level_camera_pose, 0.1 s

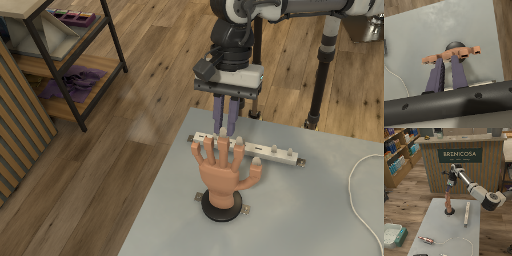R 6 504 433, -13 92 -37, -94 0 35, 13. Camera 780, -8 75 65, 99 11 0
R501626358487592463406500535013

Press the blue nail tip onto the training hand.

R501629358487592464406500535000
